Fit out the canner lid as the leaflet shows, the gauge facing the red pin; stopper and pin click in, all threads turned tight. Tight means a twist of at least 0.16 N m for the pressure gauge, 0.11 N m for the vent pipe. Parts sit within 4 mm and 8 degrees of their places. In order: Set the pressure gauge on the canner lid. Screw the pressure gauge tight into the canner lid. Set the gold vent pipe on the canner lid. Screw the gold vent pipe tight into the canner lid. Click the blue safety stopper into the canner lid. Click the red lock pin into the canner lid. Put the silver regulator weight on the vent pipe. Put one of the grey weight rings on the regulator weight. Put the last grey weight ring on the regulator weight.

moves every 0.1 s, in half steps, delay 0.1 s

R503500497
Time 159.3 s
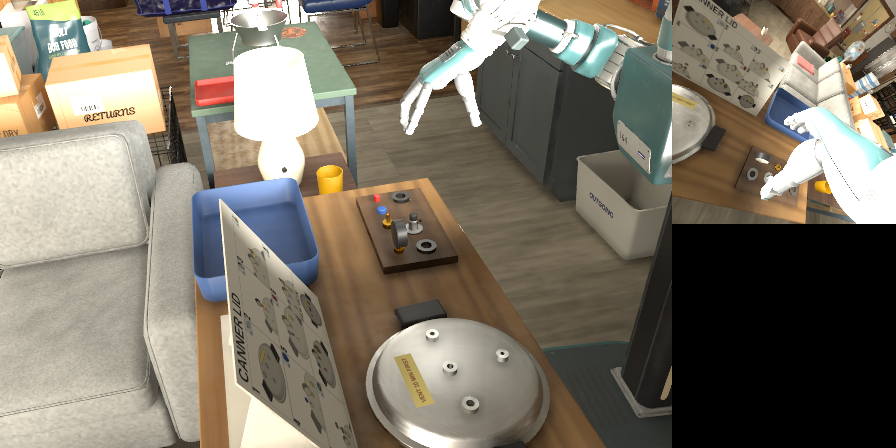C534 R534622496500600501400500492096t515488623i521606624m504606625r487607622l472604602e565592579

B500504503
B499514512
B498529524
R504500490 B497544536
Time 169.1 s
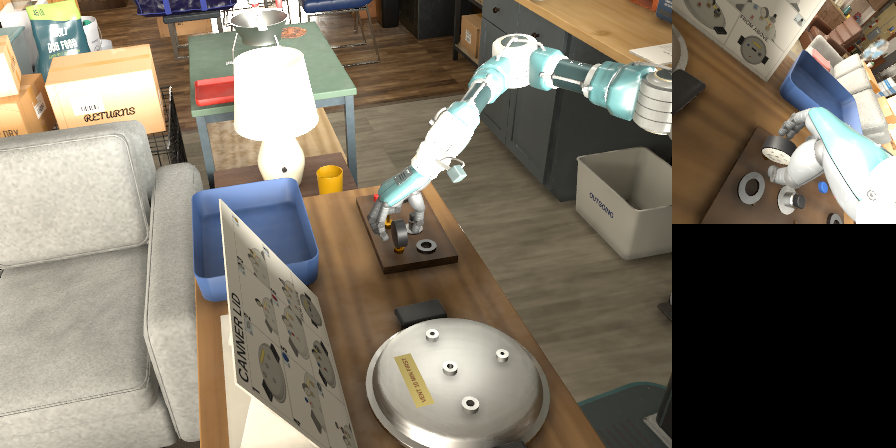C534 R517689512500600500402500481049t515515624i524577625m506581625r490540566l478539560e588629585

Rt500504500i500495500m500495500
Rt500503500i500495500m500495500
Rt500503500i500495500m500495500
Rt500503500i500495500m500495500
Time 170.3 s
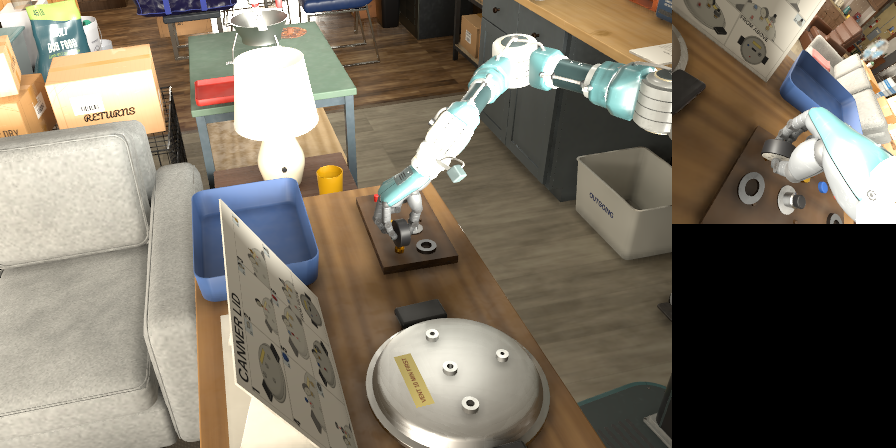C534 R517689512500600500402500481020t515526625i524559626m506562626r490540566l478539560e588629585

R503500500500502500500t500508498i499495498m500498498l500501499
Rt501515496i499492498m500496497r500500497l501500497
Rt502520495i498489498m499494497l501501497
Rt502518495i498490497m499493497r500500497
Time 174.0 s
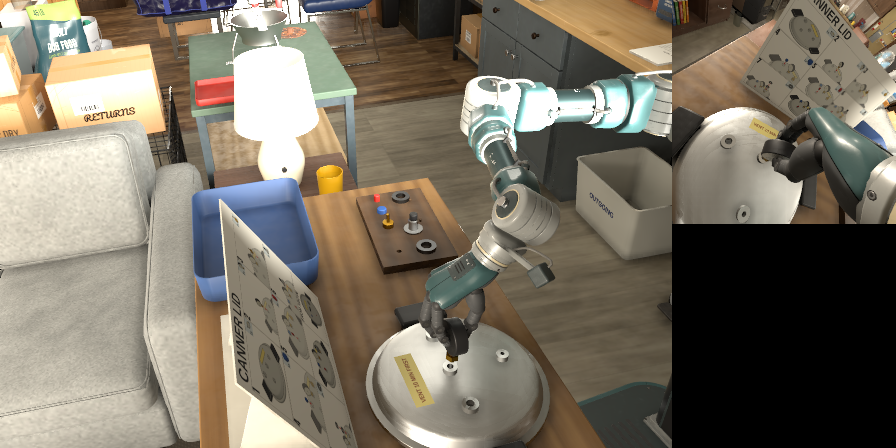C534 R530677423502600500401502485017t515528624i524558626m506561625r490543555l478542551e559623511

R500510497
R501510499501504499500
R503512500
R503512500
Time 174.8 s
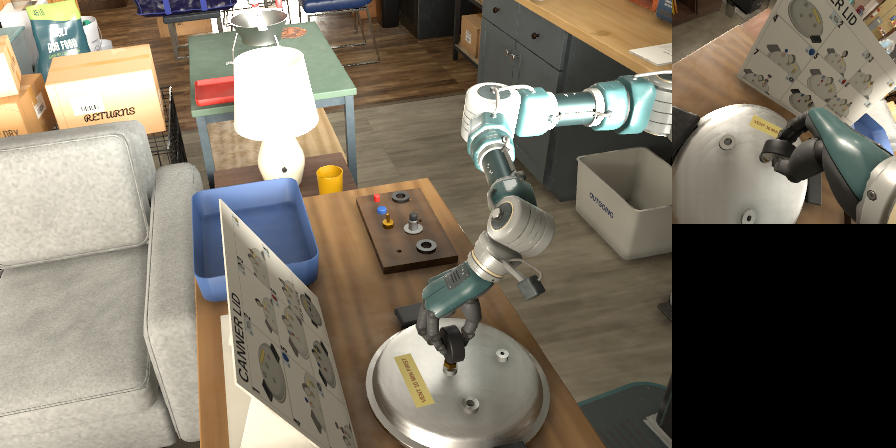C534 R530681423504600501401504489017t515528624i524558625m506561625r490543555l478542551e559625509

hold
R507510504499500504500t502509498i499493498m500497499
R510512507499500507500t500501500i500499500m500499500
R507514504t500499500i500501500m500501500
R503512497t500498500i499501500m500501500
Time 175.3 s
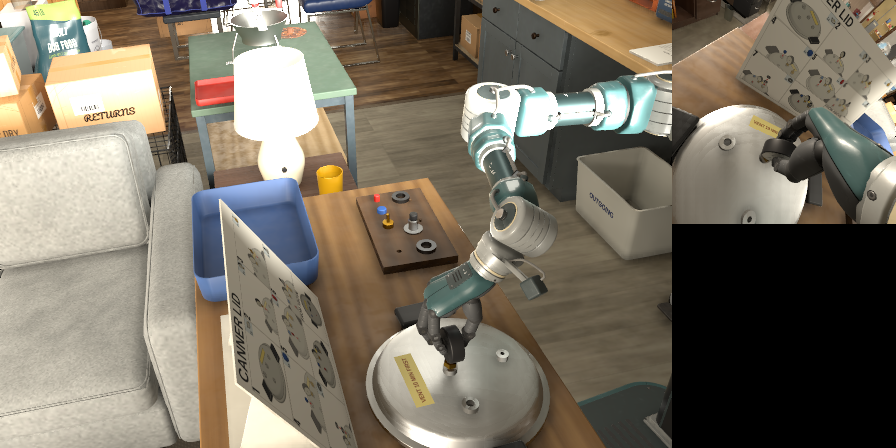C534 R530681424501600500401501489018t515528624i524560626m506562625r490543555l478542551e559625510

R498504490t500497500i499501500m500501500
R495500488t500497500i500502500m500502500
R489498485t500492500i500511500m500509500r500499502l500499501
R488500484t501487500i500516500m500514500r500498506l501498505
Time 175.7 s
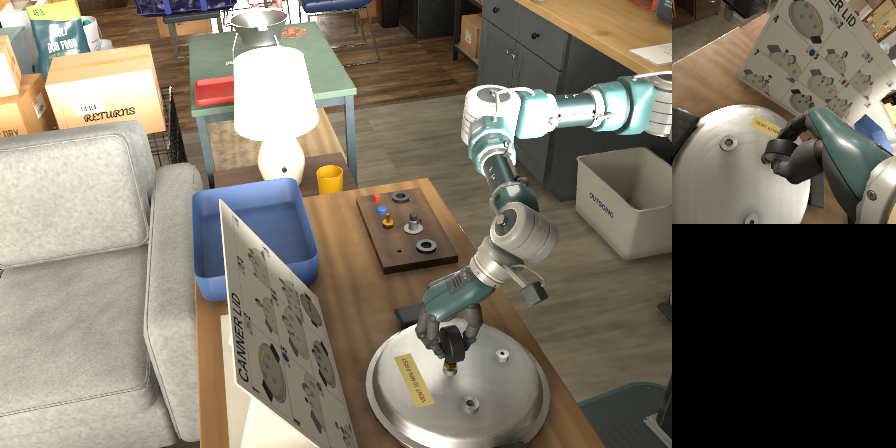C534 R529683422501600500401501489026t514523624i524562626m506565625r490543556l478542551e559626508

R483500482t501482499i500519499m500517500r500498504l501499504
R483500482t502478498i500519499m500517499r500497504l500500504
R481498480499498501500t500485500i500515500m500515500r500498504l500499504e503500479
R473498479499496501500t500496500l501499504e504496477
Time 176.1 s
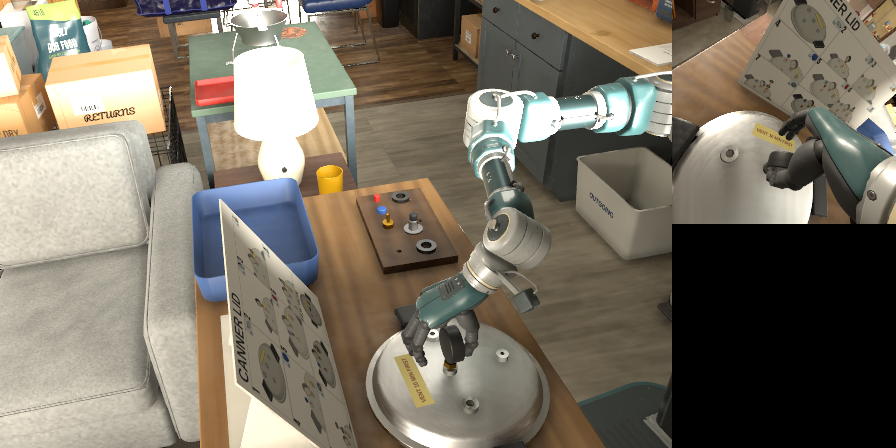C534 R526683419501600500401501489063t515504624i524582625m506582625r490541561l478540555e559627506

R461500484500492500500t500504501i500504500
R450500496501490501500t500506501r500500502
R451498518499490501500t499506501l500500501
R465498539499490501500t498506501r500501501
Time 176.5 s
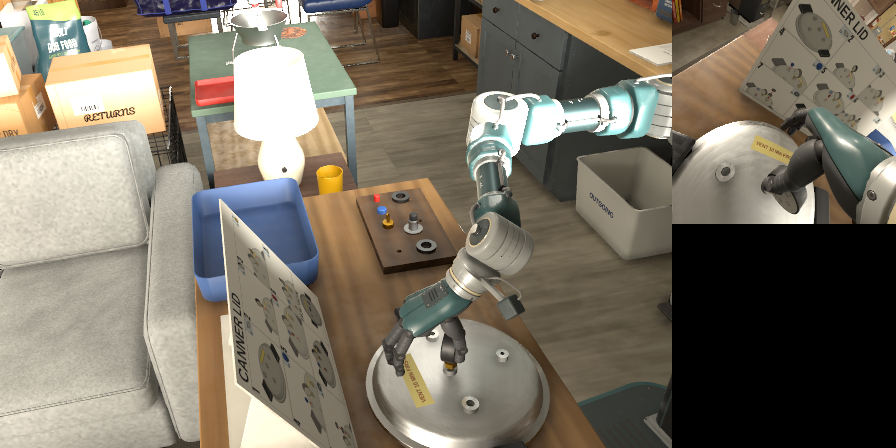C534 R519683416501600500401501484079t517498624i524592626m506592626r490539564l479539559e560627502

R493498553499490501500t497506500r500501501
R520500553501488501500
R546500536500488500500t495500499
R560500511500488500500t497496499e497496527
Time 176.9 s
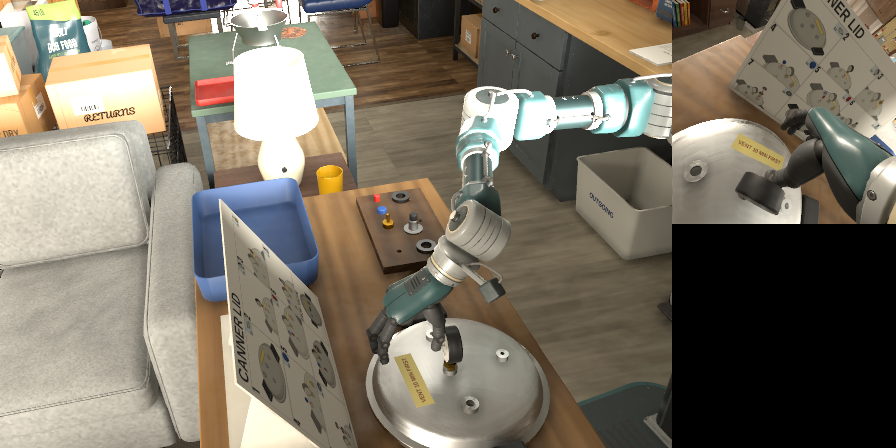C534 R515683424500600500402500478069t516508625i524592625m506592626r490540566l479539560e558627512

R558498477500488500500t499495500e500496494
R546500455500488500500t501495500e501498469
R521504441500490500500t502495500e505504453
R494500441500490500500t503497500
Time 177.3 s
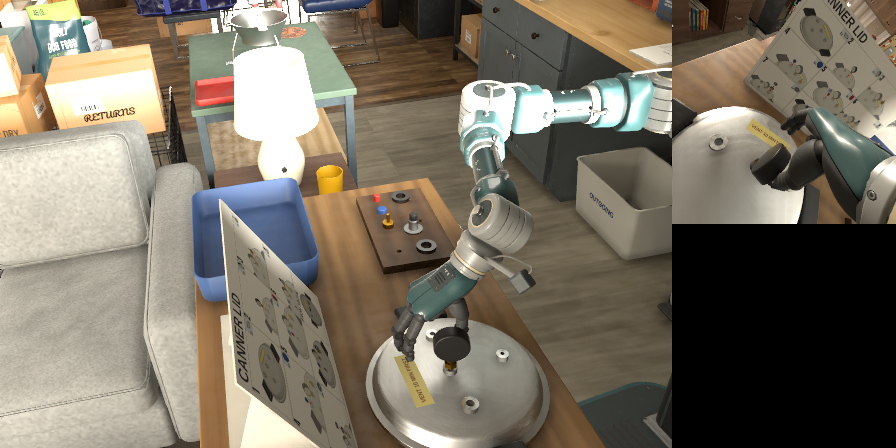C534 R525683423500600500405500470073t511503624i524592625m506592626r490540566l479539560e558626514

R468500455500490500500t504499500
R452496476500490500500
R449500506500490500500t503503501
R458500529500490500500t501504501
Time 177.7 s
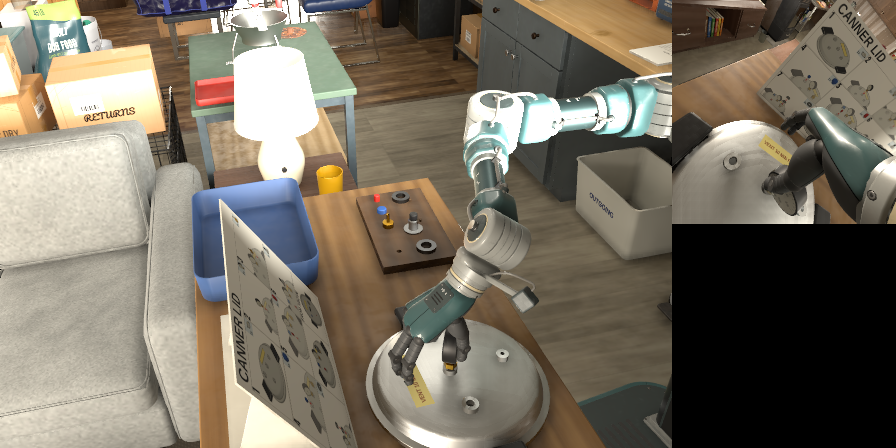C534 R519683414500600500407500462079t516498624i524592625m506592626r490540566l479539560e559628506

R481500548499490501500t499505501
R504500555499490501500t496504500
R535502545500488500500t494500499e496494561
R557500527500488500500t495496499
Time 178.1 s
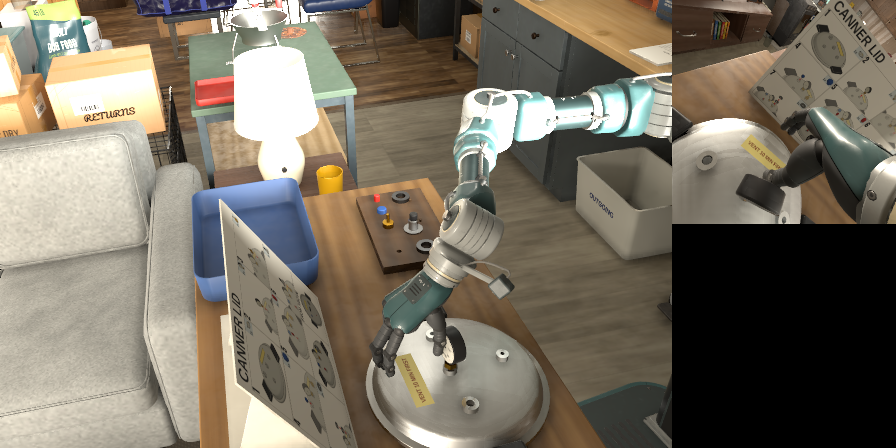C534 R515683422500600500410500456069t517507625i524592625m506592626r490540566l479539560e558628516

R565500494501488501500t498494499
R558502469501490501500t500494499
R537500456500490500500
R519500458500492500500t502497500
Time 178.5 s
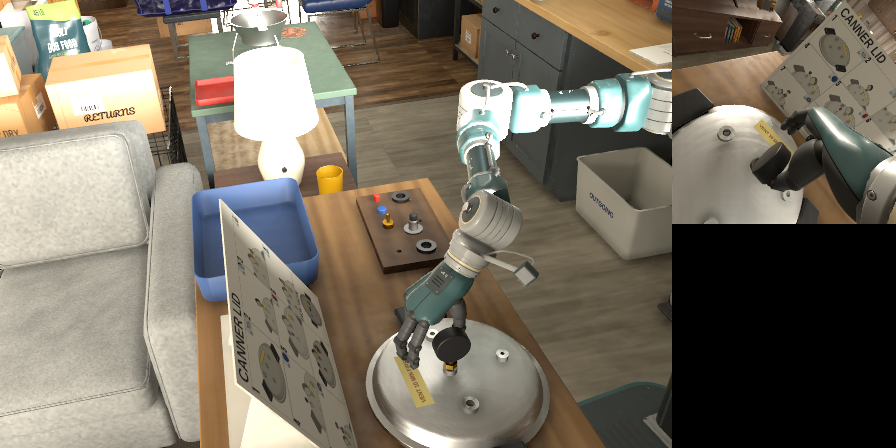C534 R525683422500600500413500450075t512502624i524592625m506592626r490540566l479539560e558627517

R506500473t503499501
Rt504501501
Rt504503501
hold
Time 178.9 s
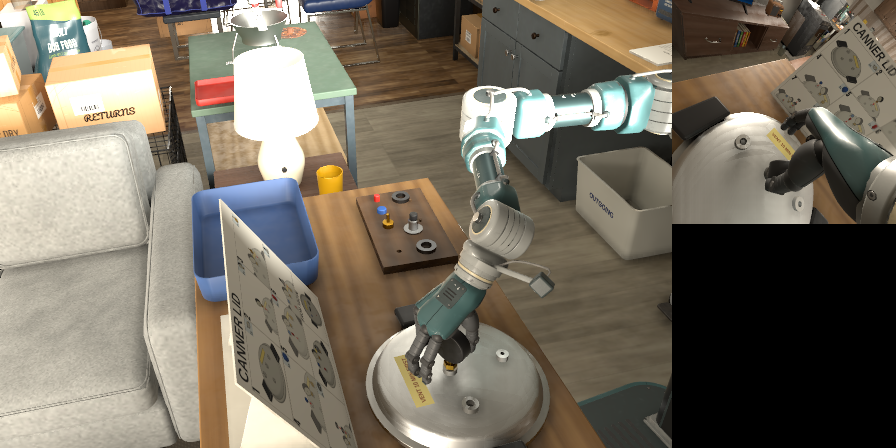C534 R527683416500600500415500447079t513498624i524592625m506592626r490540566l479539560e558628513

Rt503504501
Rt502504500
Rt502504500
R498496493t501504500
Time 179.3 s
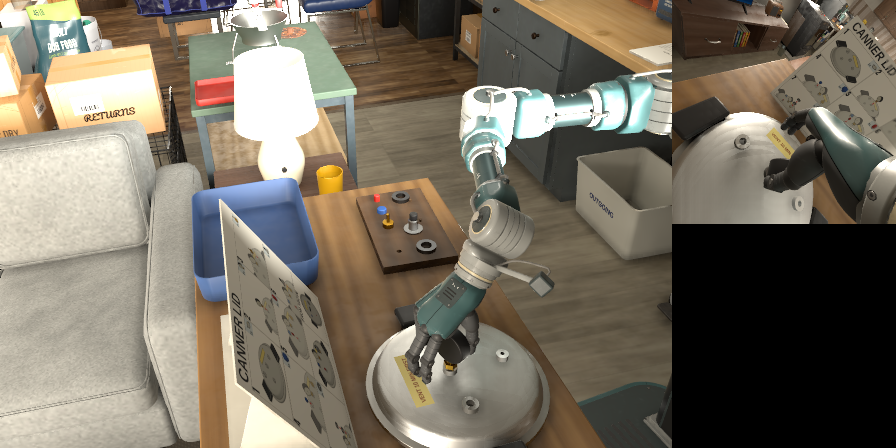C534 R527683416500600500415500447077t516500624i524592625m506592626r490540566l479539560e558628513

R492492482500496500500
R476490473500494500500t500504500
R460494472500492500500
R451498491500490500500
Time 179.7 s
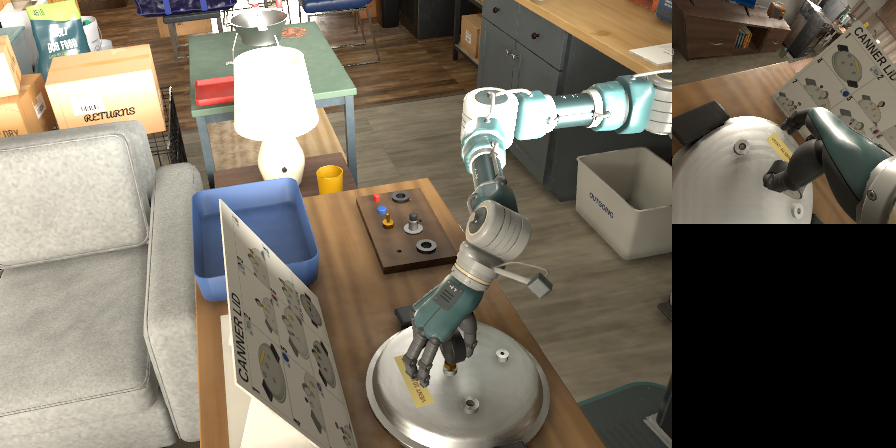C534 R524682413500600500417500445076t517501624i524592625m506592626r490540566l479539560e559628508

R451500515500488500500t498504501e498502509
R468500539500490500500e495500533
R490500553500490500500t496502501e491498551
R518500551500488500500t495499500
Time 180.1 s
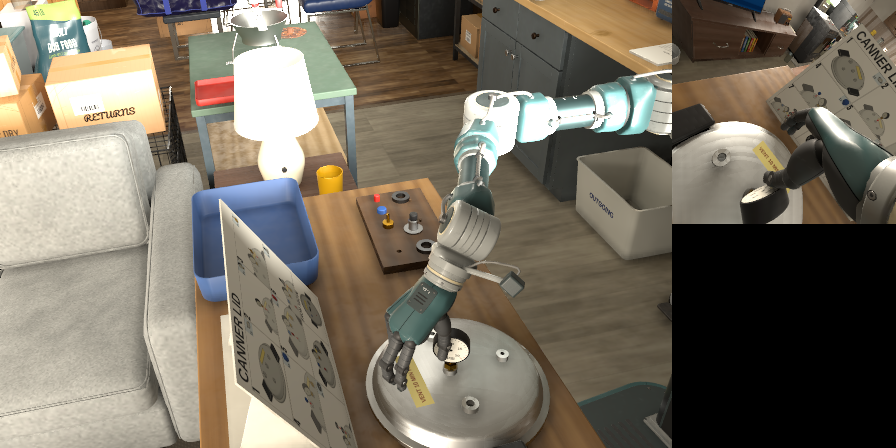C534 R516682414500600500420500440071t519506625i524592625m506592626r490540566l479539560e558628510

R543500542499488501500t495495499
R560500514500488500500t497494499
R563500487500490500500t500493499
R549500458500490500500
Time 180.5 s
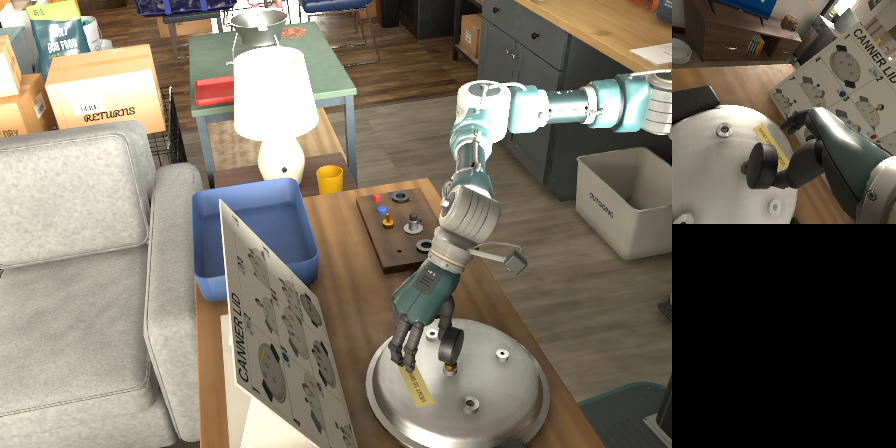C534 R523682423500600500426500433072t511504625i524592625m506592626r490540566l479539560e558628521

R528500442500490500500t503496499
R500500441500488500500t504498500
R475500450500490500500t505501500
R456500474500490500500t504503501e502502464
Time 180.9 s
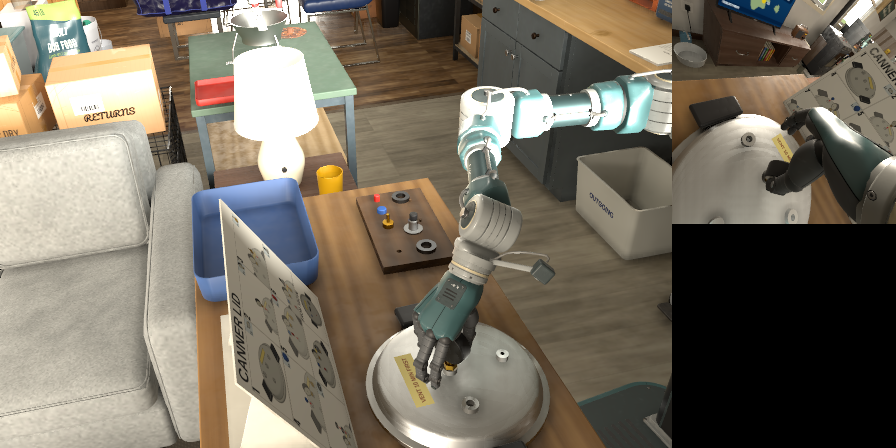C534 R527682412500600500431500427080t514497624i524592625m506592626r490540566l479539560e558630511

R449500500500490500500t502504501
R458498526499490501500t499505501
R473500548499490501500
R500500557500488500500t495502500
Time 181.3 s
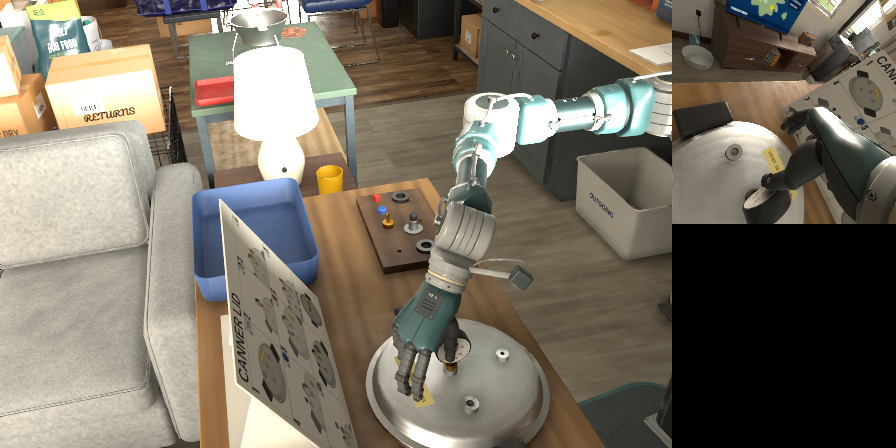C534 R519682412500600500436500423073t520504625i524592625m506592626r490540566l479539560e558630512

R528502555500488500500t494497499
R551498533500488500500t496495499
R563498505500490500500t499495499
R557500479501490501500t500496499e500492494
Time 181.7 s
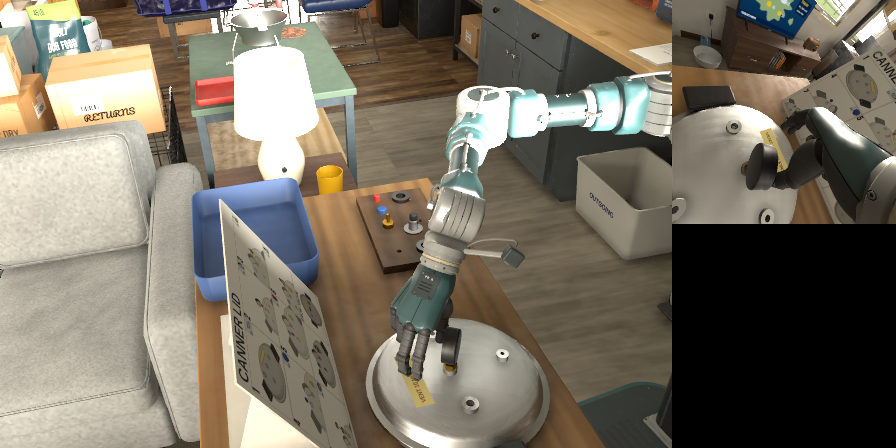C534 R523682421500600499442500418073t512504624i524592625m506592626r490540566l479539560e558631522

R542502468501492501500t502497500e500494482
R523500472t503498500
Rt504500500
R502498507500494500500t504502501
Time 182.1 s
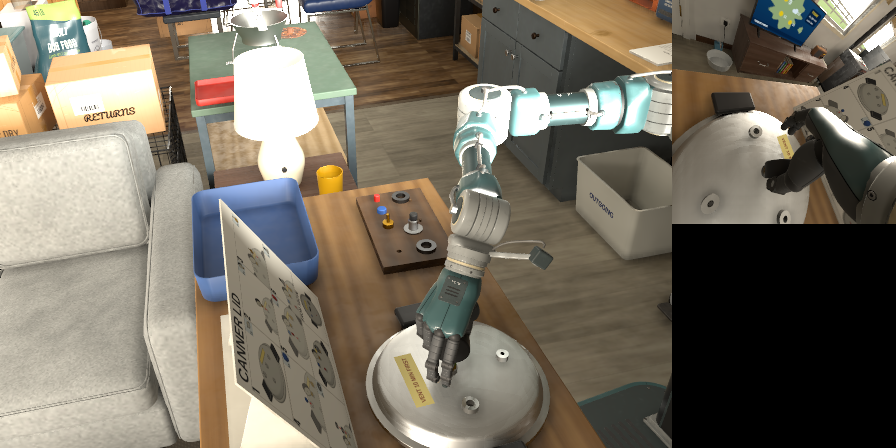C534 R531683416500600500446500416078t512499624i524592625m506592626r490540566l479539560e558630519

R501498525500486500500t504502501
R502498537500482500500t502502501
R501500538500482500500t500502500
R500500527500486500500t499501500
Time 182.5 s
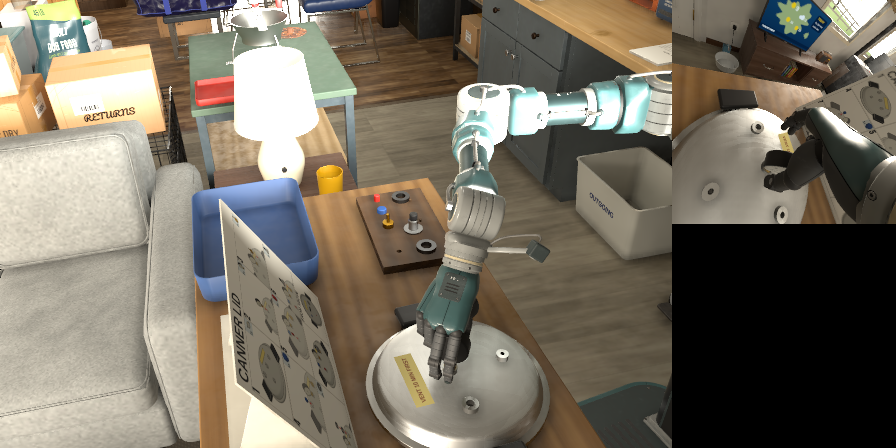C534 R531683421500600500454500411076t516501625i524592625m506592626r490540566l479539560e558631525

R502500513
hold
hold
hold
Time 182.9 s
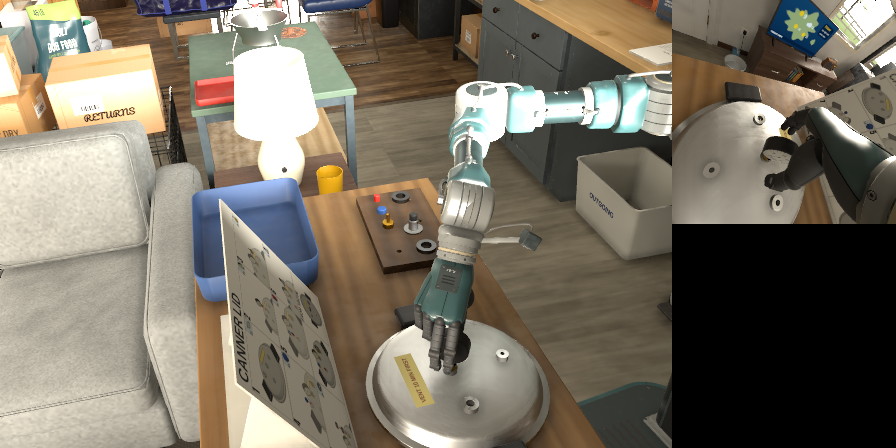C534 R530683424500600500458500409075t515502624i524592625m506592626r490540566l479539560e558631527

R501498499500494500500t500503500i500497500m500497500
R501498499500490500500t500505500i500495500m500495500
R501500499500488500500
R503500500500492500500t500504500i500495500m500495500
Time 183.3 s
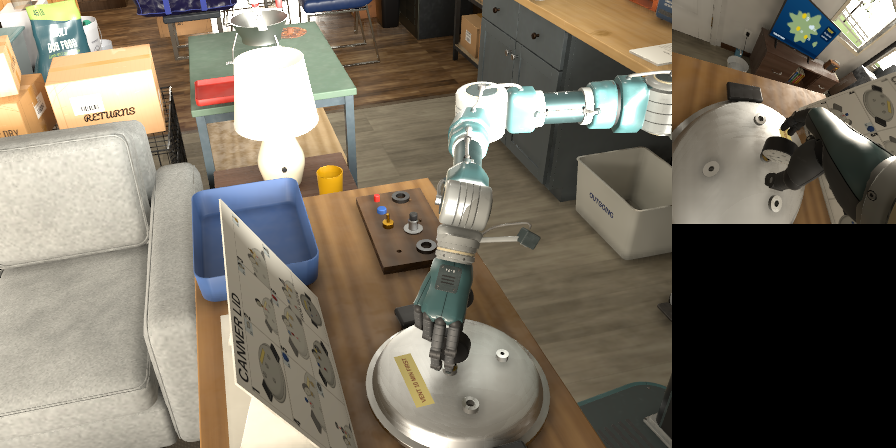C534 R530683424500600500462500407068t515505624i524588625m506588626r490540566l479539560e558632527

R503500500500494500500t500504500i500495500m500495500
R503498500500498500500t500504500i500495500m500495500
Rt500504500i500495500m500495500
R501498499t500504500i500495500m500495500
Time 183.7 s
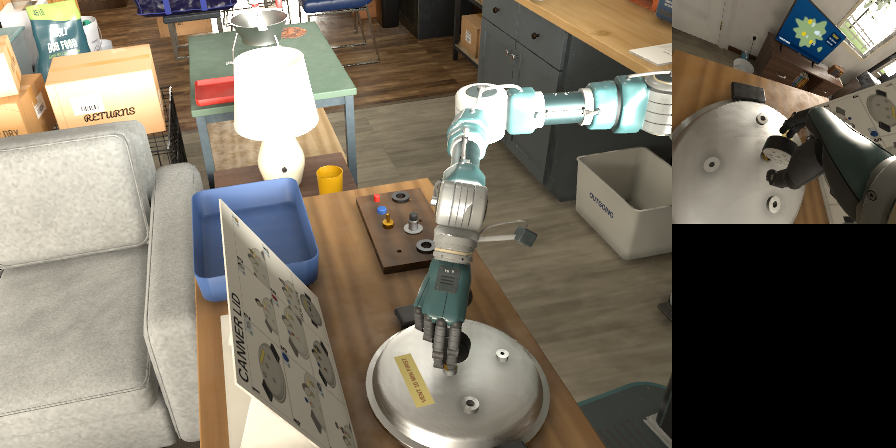C534 R530683424500600500466500406059t515509624i524583625m506583626r490540566l479539560e558632527

Rt500504500i500495500m500495500
Rt500504500i500495500m500494500
Rt500504500i500495500m500494500
Rt500504500i500495500m500494500
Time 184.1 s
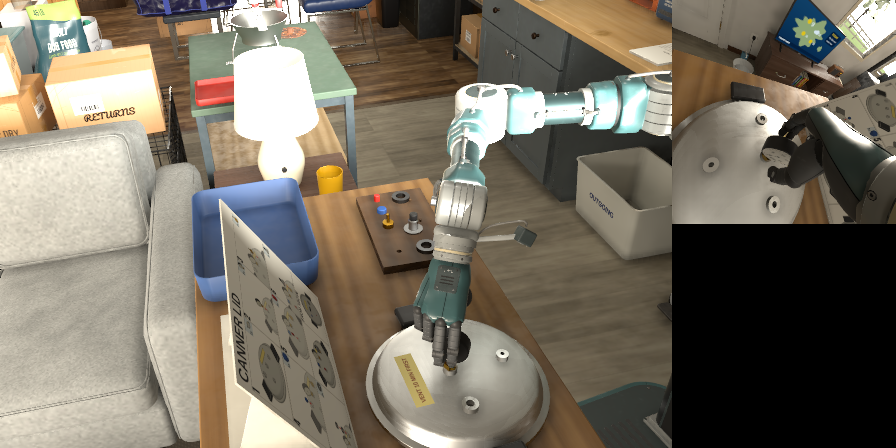C534 R530683424500600500465500406048t515513624i524577625m506577626r490540566l479539560e558632527

Rt500504500i500495500m500494500
Rt500504500i500495500m500494500
Rt500505500i500495500m500494500
Rt500505500i500495500m500494500
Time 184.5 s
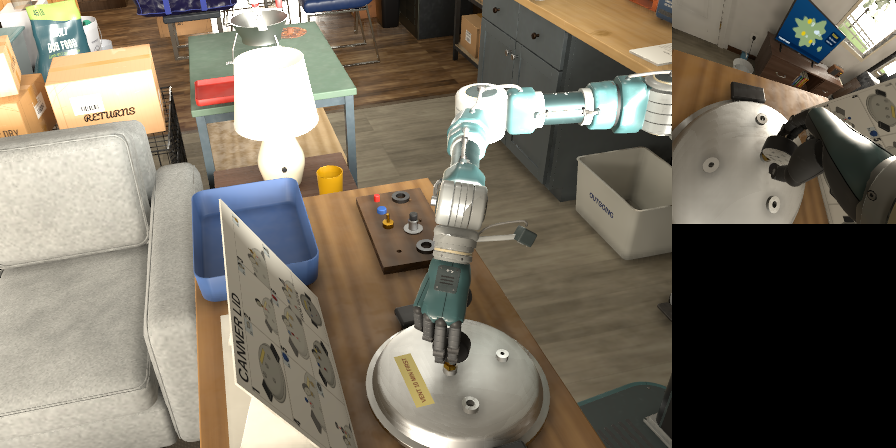C534 R530683424500600500465500406035t515519624i524570625m506568626r490540566l479539560e558632527

Rt500505500i500495500m500494500
Rt500505500i500495500m500494500
Rt500505500i500495500m500494500
Rt500505500i500494500m500499499
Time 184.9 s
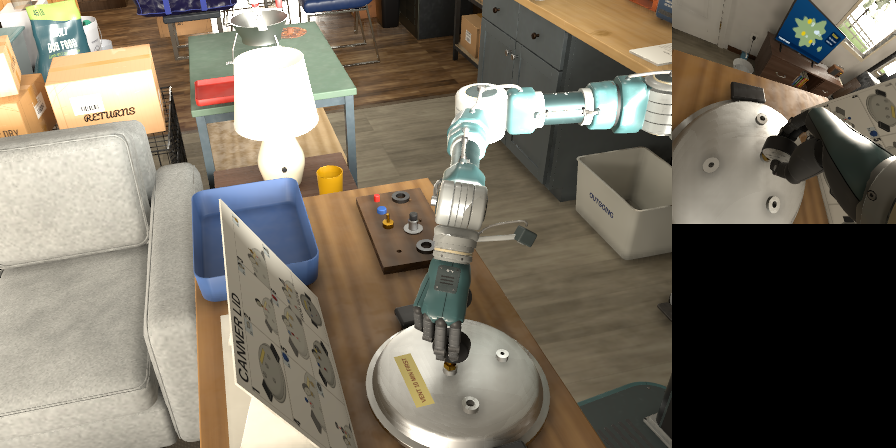C534 R530683424500600500465500406025t515524625i524564626m506563626r490540566l479539560e558632527

Rt500505500i500494500m500500499
Rt500501500i500499500m500498499
Rt500508498i499495498m500492498r500500499l500500499
Rt501516495i498491496m499488496r500500497l501500497
Rt502522492i498488495m499487494
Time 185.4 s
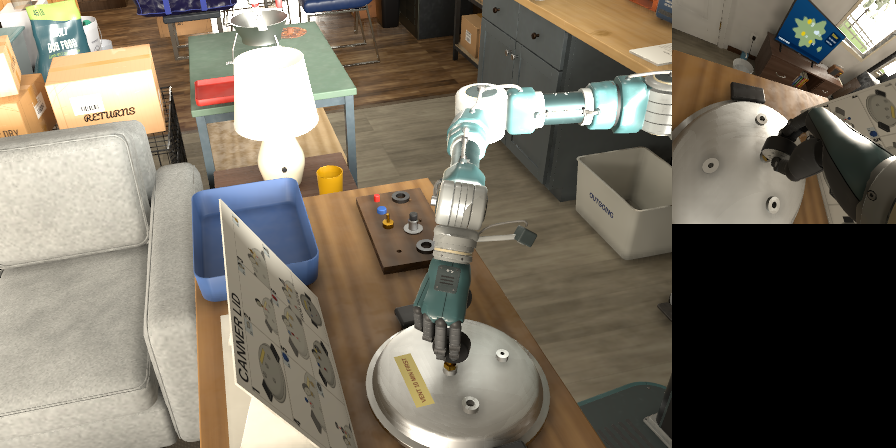C534 R530683423500600500465500406017t515529624i524561625m506561626r490540564l479539558e558632527

R503500500500508500500t503533486i497483493m499482491r500500497
R503498500500524500500t506544476i496476489m499476486r500500497l500500497
R503498500500538500500t506545476m498475486
R503498500500542500500t506545475i496475488m498474485r500500497e498482490
R500498500500542500500r500500497l501501498
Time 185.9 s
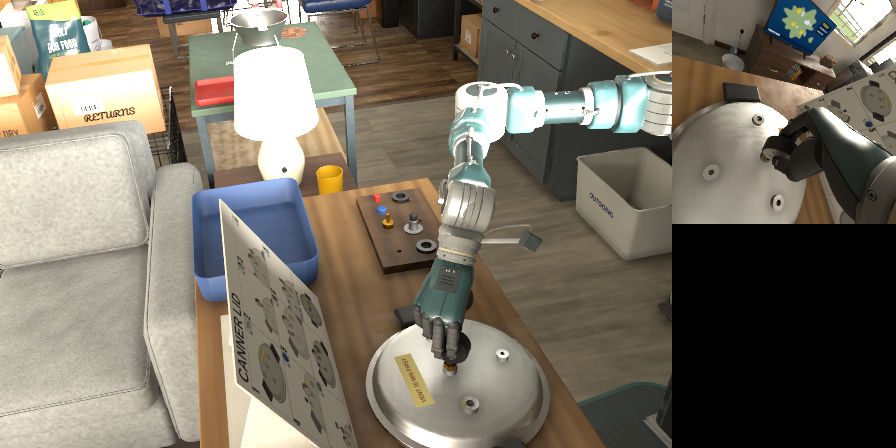C534 R530683424500600499449500414015t515530624i522560625m506560626r490540561l479539555e558630526

R500498500501542501500l501501498
R501498501501542501500
R501498501500542500500m499475486r499501498l500501498
R500498500500542500500
